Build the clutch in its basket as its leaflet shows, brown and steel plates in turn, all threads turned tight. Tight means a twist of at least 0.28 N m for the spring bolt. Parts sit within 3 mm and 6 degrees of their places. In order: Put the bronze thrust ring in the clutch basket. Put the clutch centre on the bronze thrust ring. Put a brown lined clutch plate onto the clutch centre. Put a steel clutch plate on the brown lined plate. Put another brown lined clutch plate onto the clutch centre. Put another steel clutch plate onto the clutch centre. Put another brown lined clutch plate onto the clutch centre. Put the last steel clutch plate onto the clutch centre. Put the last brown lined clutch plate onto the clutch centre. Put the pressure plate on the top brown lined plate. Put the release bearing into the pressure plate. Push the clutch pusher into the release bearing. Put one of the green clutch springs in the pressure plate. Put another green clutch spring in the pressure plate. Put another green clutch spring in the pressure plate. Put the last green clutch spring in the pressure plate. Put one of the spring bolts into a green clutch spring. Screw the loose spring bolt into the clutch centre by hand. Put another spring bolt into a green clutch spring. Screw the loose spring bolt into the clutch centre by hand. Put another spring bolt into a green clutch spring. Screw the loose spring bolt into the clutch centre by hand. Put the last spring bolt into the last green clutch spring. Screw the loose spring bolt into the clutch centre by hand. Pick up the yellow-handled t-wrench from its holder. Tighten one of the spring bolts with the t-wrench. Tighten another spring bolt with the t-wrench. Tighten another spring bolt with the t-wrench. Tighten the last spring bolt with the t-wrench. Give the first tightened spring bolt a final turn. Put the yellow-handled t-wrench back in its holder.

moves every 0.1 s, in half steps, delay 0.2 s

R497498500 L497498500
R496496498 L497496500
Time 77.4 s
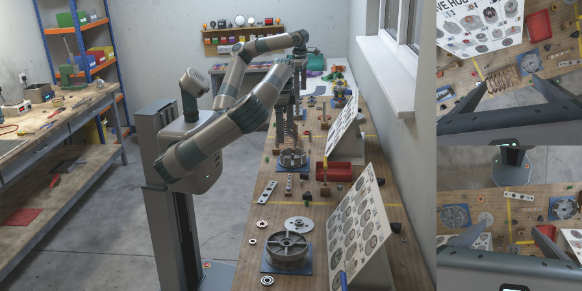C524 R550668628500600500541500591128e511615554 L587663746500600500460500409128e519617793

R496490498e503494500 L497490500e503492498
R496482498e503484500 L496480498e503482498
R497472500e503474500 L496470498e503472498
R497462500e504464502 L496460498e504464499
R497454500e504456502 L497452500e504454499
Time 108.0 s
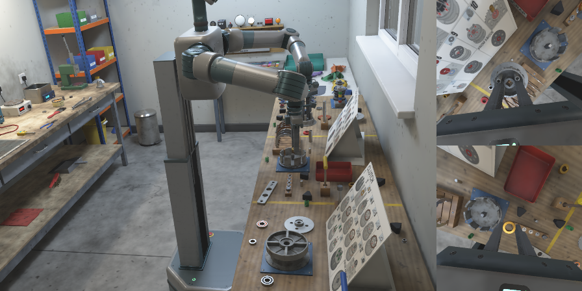C524 R569713691500600500502500400035e553614614 L594703755500600499417500444029e586612836

R503542582
R499536550502496499500
R498522521
hold
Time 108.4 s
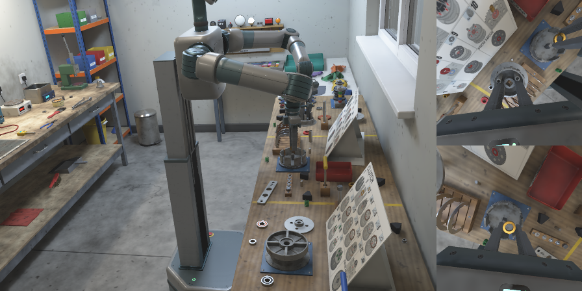C524 R570721710499600499505500400035e561621633 L594703755500600499417499444029e586611836

hold
hold
hold
hold
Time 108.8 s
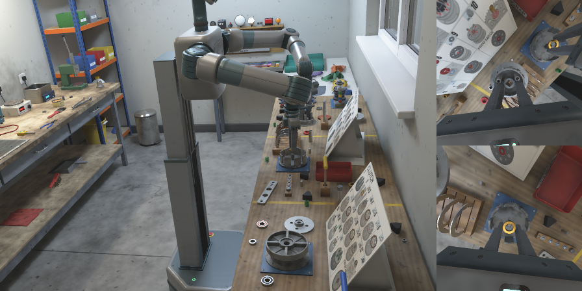C524 R571724713500600501506501400035e562624635 L594703755500600499417499444029e586611836

hold
R498498497 L496496498
R496498495 L496496495
hold
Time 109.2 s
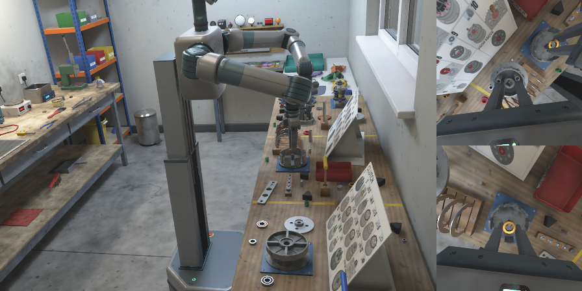C524 R571724713500600500506500400035e562624635 L594703755500600499417499444029e586611836

hold
hold
hold
hold
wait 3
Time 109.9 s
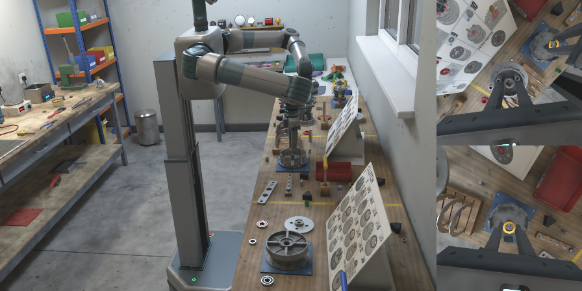C524 R570724713500600500506500400035e562624635 L594703754500600499417499444029e587612836

hold
R497508500
R496518501497500500500
R494524502
R496524501
R497522500
R499524498
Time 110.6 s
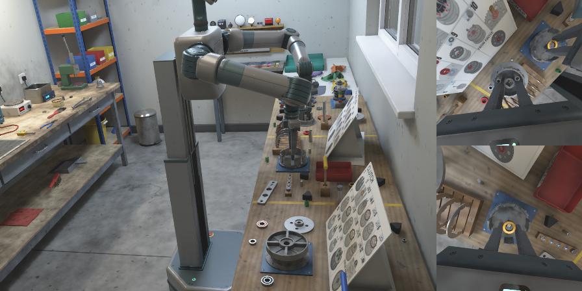C524 R570726713500600499506499400035e562626636 L594703754500600499417499444029e587612836

R497530500
R497536500
R497532500e497518507
R497526500
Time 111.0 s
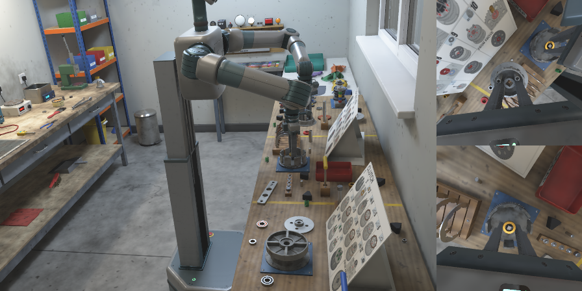C524 R570731713500600499506499400035e561629637 L594703754500600499417499444029e587612836

hold
R497506500
hold
hold
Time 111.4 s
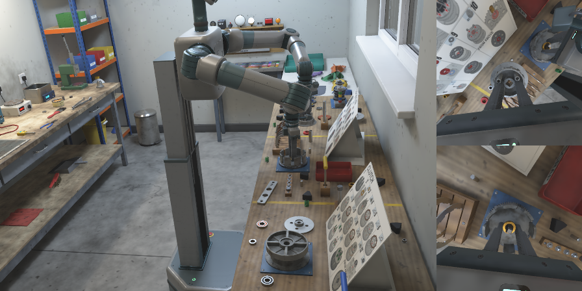C524 R570736713500600499506499400035e561632638 L594703754500600499417499444029e587612836

R497500500500500500511
hold
hold
hold
hold
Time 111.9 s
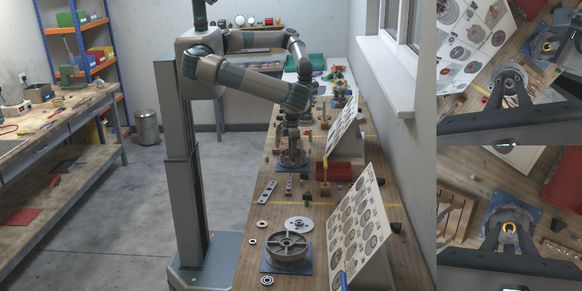C524 R570737713500600499506499400046e561632638 L594703754500600499417499444029e587612836

hold
R499494498 L496496498
R499482498 L491496487
R498466497 L483496473
R491444491503496498500 L467496447502502499500
R483430483506490498500 L452496424
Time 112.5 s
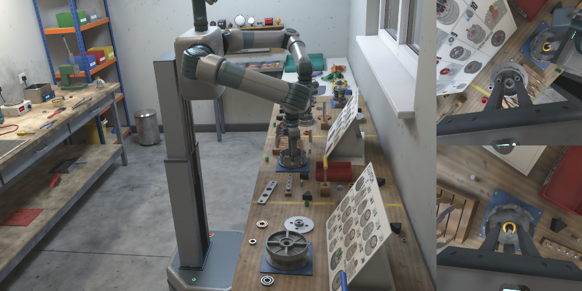C524 R570736713500600499506499400046e561632638 L594703754500600499417499444029e587612836

R462426461516474496500e476446416 L440496403
R441430442524458492500e453444381 L436498394
R426432425531448488500e426446353 L433500390
R418434421531444485500e406450346 L433506390497502500500
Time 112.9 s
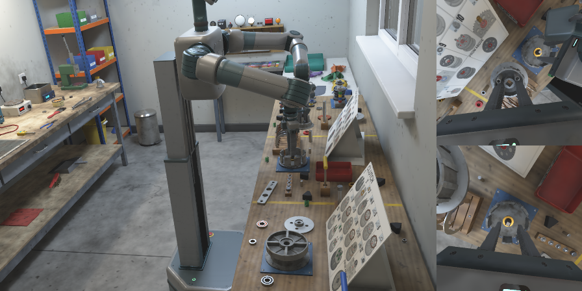C524 R568725711501600503512503401046e560625631 L587703743500600500417500445029e591614825

R418446424533440481500e384460347 L437520395
R422462430532440477500e373468358 L442540406
R440490452526452481500 L453564428
R464512474518466487500 L467580450
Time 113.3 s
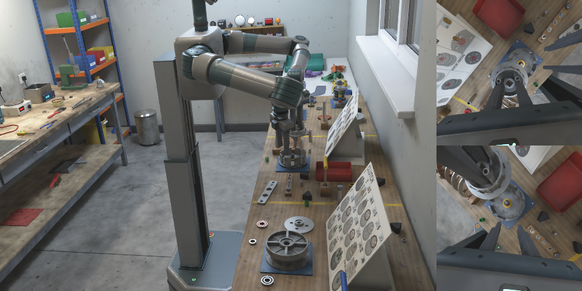C524 R555714698506597523545518412046e545616605 L577704724501600499416500445029e594618805

R485518493510482493500 L482574476
L495556494
L500528503
hold
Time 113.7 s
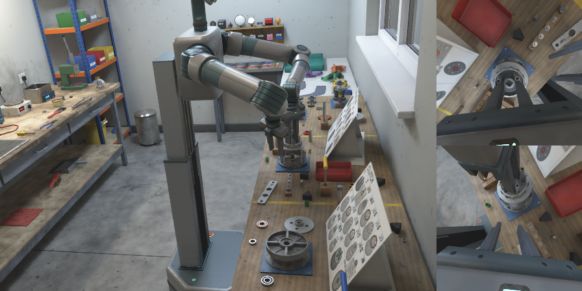C524 R548714691508593537566523428046e531616591 L570717713501600499416500445029e593629793

hold
hold
L498496501
hold
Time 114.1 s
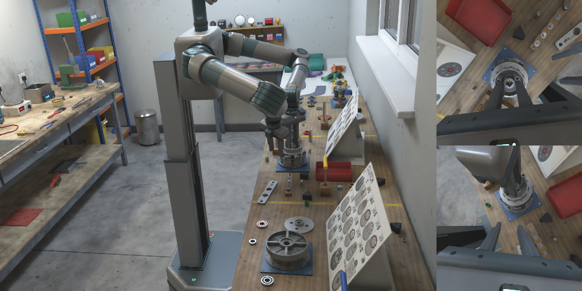C524 R548715691508592537567523429046e530616590 L570721713501600499416500445029e592631792

hold
R499498506
R500498507 L501496504
hold
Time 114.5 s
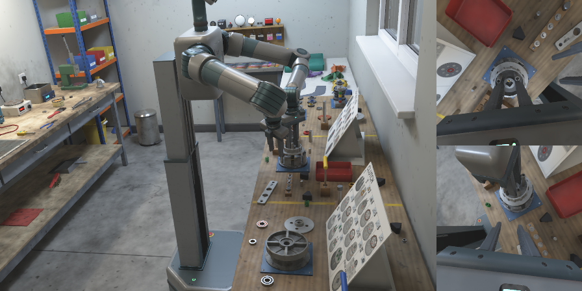C524 R548715691508592537566523429046e530616590 L570721713501600499416500445029e592631792

hold
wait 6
L497498502
L497508502502500499500
L495518504
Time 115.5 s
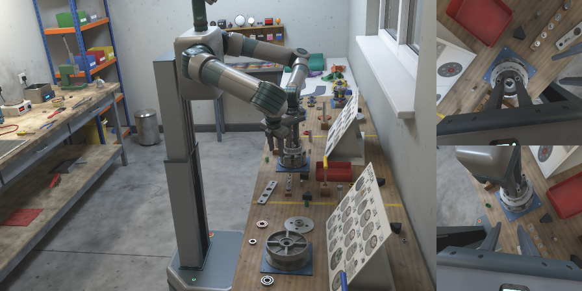C524 R548715691508592537566523429046e530616591 L570721713501600499416500445029e592631793

L495524504
L495524504e496510495
L497526502
L498528501
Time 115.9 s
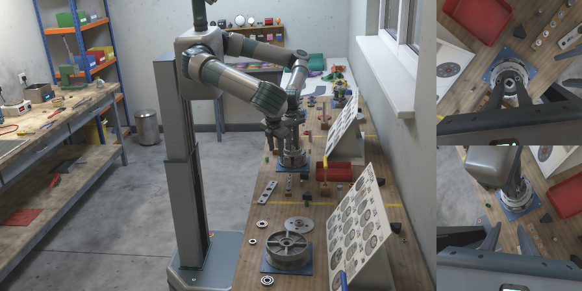C524 R548715691508592537566523429046e530616591 L570724713501600500416501445029e592633792

L498532501
L498530504
L498518504
hold
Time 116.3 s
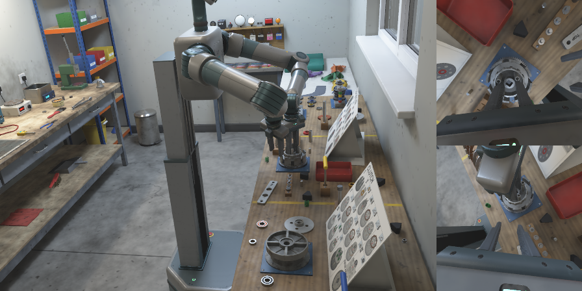C524 R548715691508592537566523429046e530616591 L570730713501600500416501445029e591636791

hold
L497500502501500502510
L497498502
hold
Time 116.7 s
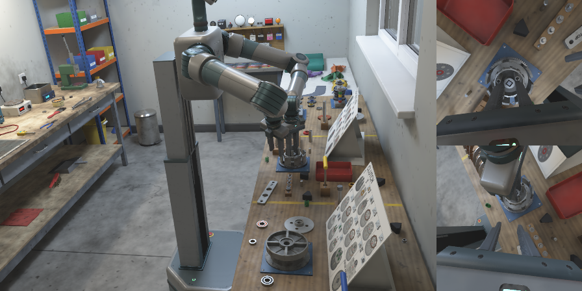C524 R548715691508592537566523429046e530616591 L570732713501600500416501445029e590637791

L498494501
L498482501
R499498506500500500540 L498466501
R502496516500496497540 L500442503499498498500
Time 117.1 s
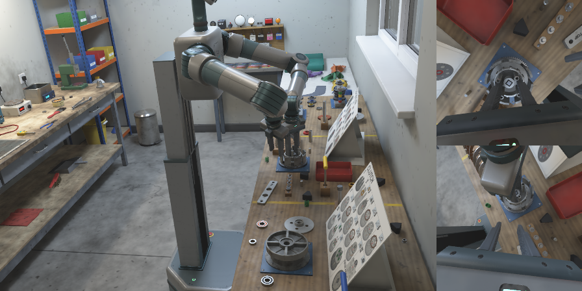C524 R548715691508592537566523429046e530616591 L570731713500600500416500445039e590637791

R509494533504492495540 L499424506497494500500
R520488562509482489540e538504532 L501410522492478503500e513454542
R531482591514476485535e553506546 L502408543487460507500e508458583
R539478612516470481500e563508560 L505420575481442508500e496470631
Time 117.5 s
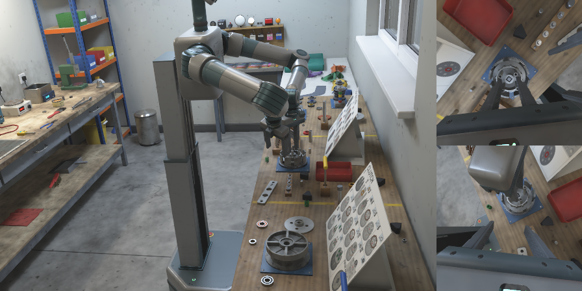C524 R549714694509592539569523431101e532617592 L570721713501600499418500443039e592633792

R543476624516468478500e564514568 L507436601478432511500e477484667
R544478629518466474500e560518570 L509450619478430514500e460488687
R544484629520466473500e555524569 L509454625480430517540
R540504624521466470500e546540570 L507456623481430521540
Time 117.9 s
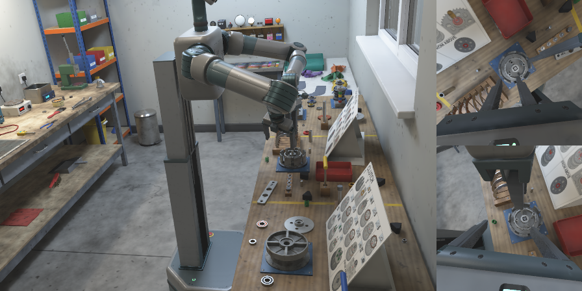C524 R556711713511587549582520447121e542618602 L571708726498599488441489420039e591627812

R538526614522466469500 L508456620482430523540
R528556591521468468500 L509456619482432523540
R520576562519472472500e485598531 L509456619482434526533
R508574531512480479500e473590514 L508456620483434527500
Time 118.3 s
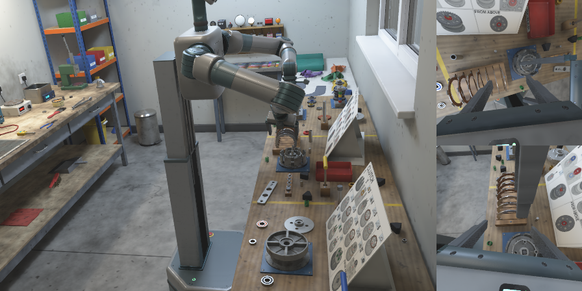C524 R563713735513578562594510468121e550625614 L573700748494596474482474405109e579624845

R503558510508488487500e470570502 L508456620483434532500
R500532500504496492500e479540498 L507462619483432534500
L510472616483432537500
L508492610483432542500
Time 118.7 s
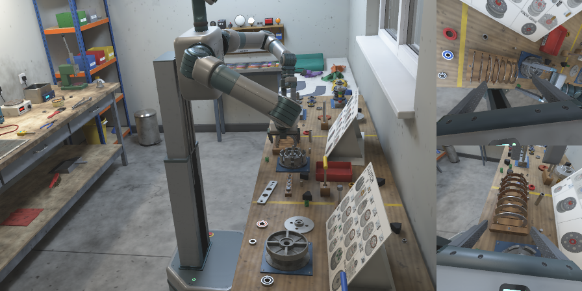C524 R565724741514571569598501480121e547639618 L575693769491592461525464410127e558617872

L511510603484432543500
L508538590485434548500
L506560577485436548500
L502588558485442548500
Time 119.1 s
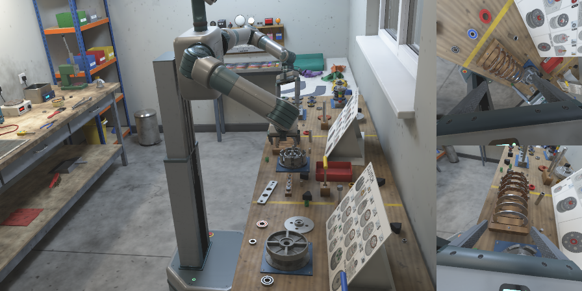C524 R565725741515571569598500479121e546642618 L576692789489584447567467434127e537610887

L502608540488448545500
L499618523490456541500
L500614510493464535500e534554475
L497592502495476524500e534544475
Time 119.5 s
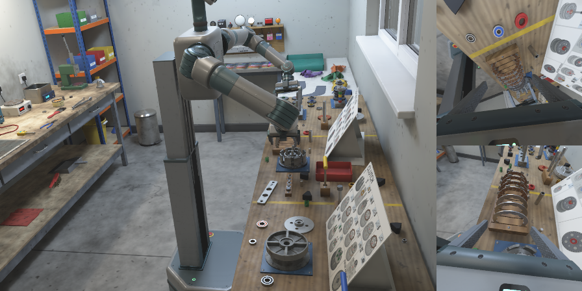C524 R565725741515571569598500479121e546642618 L577708799486575435592486464127e531611890

L496564498498484514500e523536481
L496532498500492507500e512522489
Le508508494
L498500497
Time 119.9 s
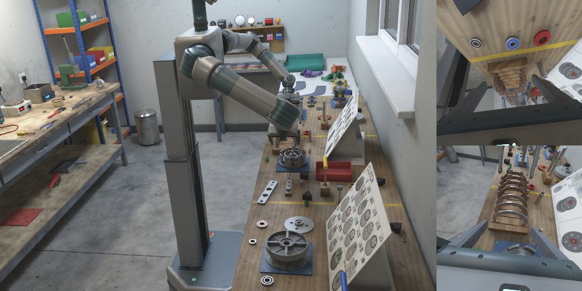C524 R566725741515571569598500479121e546642618 L578723800485570430598500478127e536619886

hold
hold
hold
hold
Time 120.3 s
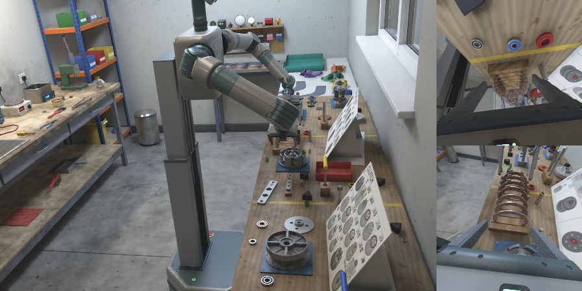C524 R565725741515571569598500479121e546642618 L577724799485570431598501479127e537620885

R496498498
R495498494 L495496496
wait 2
L498498497
hold
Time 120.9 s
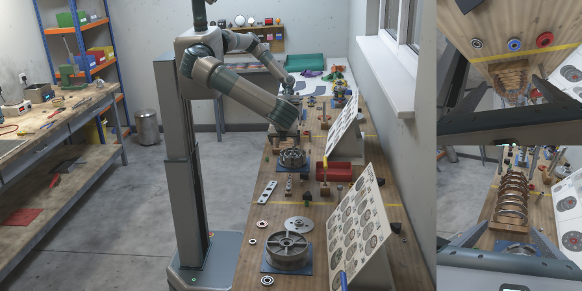C524 R565725740515571569598500479121e545642617 L577724799485571431598501479127e537620885

hold
R499504506501500502500 L497504492
R501510512502500506500 L495510486
R504520522503500510500 L494520475
R507524527504500512500 L493526470499498498500
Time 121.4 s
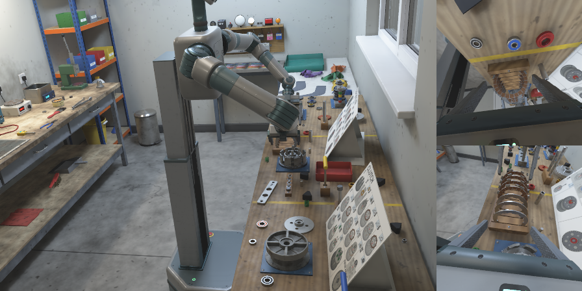C524 R565726741514571569598500479121e545642618 L577725798485570431598500479127e537620885

R504526526504500512500 L495524472
R502520520503500510500 L495520476
R499510513 L497510485502500499500
hold
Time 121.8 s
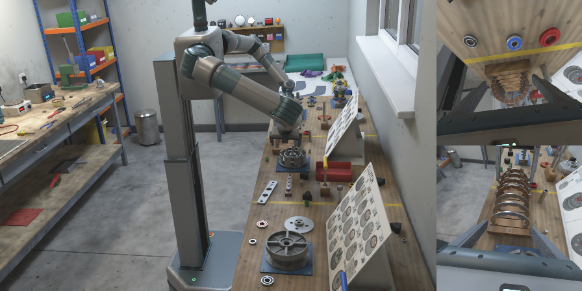C524 R566730745509570571598508480121e550641624 L577729794486570430598500480127e539624883

R497500500
R498500497500500500478 L496498498500500500472
hold
R497498500
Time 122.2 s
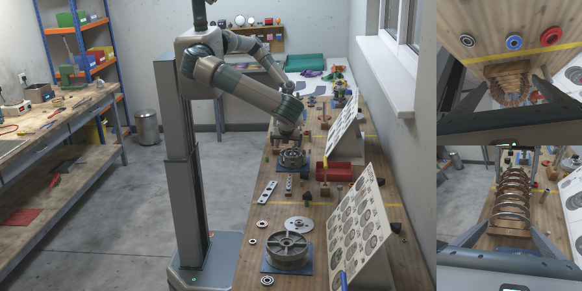C524 R567731746508570571597510480121e551641626 L576730793486571431598500480127e540625883

L497498500
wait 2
R497496500 L497496500
R499486498 L497486500
R499474498 L499474498
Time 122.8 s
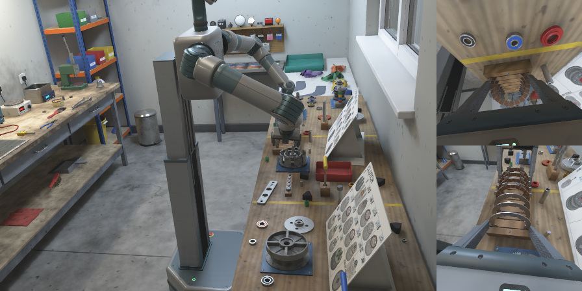C524 R567731746508570571597510480111e552641626 L576730793486570430598500480110e540625883

R499458498 L499456498
R496446498e513462493 L497446500
R497446500 L497446500
R496456498 L497456500
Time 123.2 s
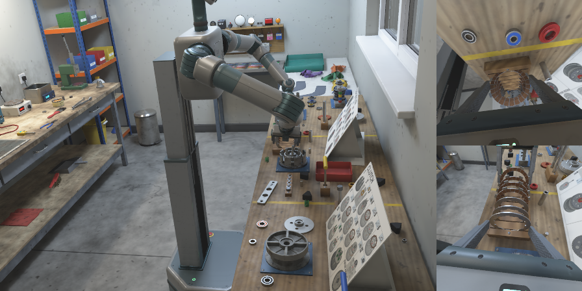C524 R567727746508570571597510479111e552639625 L576726793486570431598500480110e539623884

R497474500 L498474497
hold
L498496497
hold
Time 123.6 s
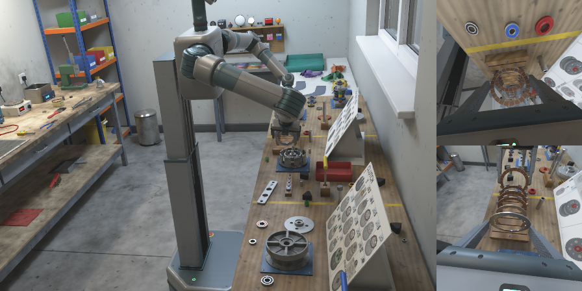C524 R567720746508570571597510480111e553634624 L576719793486571431598500480110e537619886

hold
R496484498500506507500 L496482501502504489500
R495466496500512517500 L495462504504510478500
R496440491500524534500e523434501 L494434505508518460500
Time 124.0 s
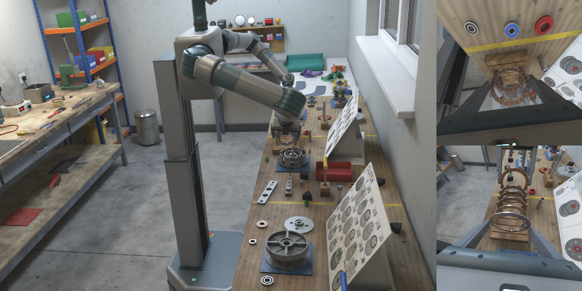C524 R567720746508570571597510479111e553633624 L576719793486570430598500480110e537619886

R495424486499534550500e530406501 L492412503510528446500
R498418477497542561500e529392499 L491400491512538435500
R497420468495546568500e521392495 L489398478512548432500
R500432456493548569500e507406483 L488410457510556436500
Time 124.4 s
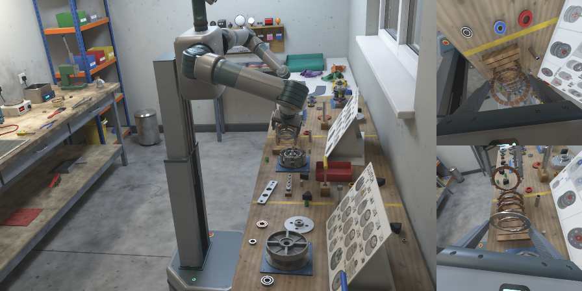C524 R567710745503572570588531465111e556625623 L576708794496576435592477468110e531612890

R501444447493550569500e493436473 L488424439509560441500
R504460438490550569500 L489446419505564449500
R505470432489552570500 L488462405501568457500
R507480424486552569500 L489482389495570466500
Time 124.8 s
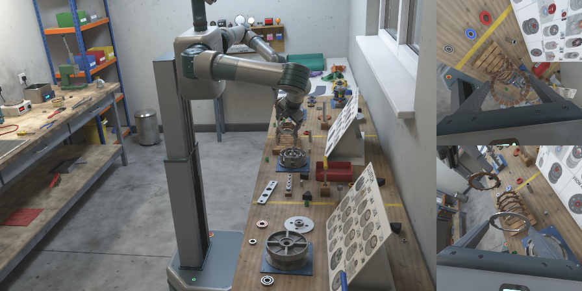C524 R568698736492574567550561438111e556608618 L574692785506580441556448436110e527607892

R507490418486552569500 L488496381491570470500
R510498411482552567500 L487508376488568469500e609548429
R509504407482550567500 L487514376487566465500
R510508404478550565500 L488520378485564459500
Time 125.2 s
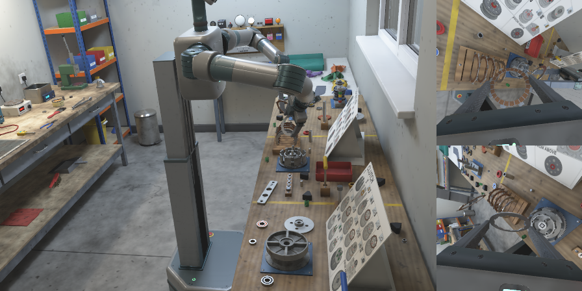C524 R569696724483574565506566426111e552607612 L573690768497578438519439423110e539612886

R510510404478550565500 L488526381486562453500
R510510404475550565500 L490530387486560446500
R511510403472550564500 L490534394487558441500
R513510405470550564500 L492540400489556434500
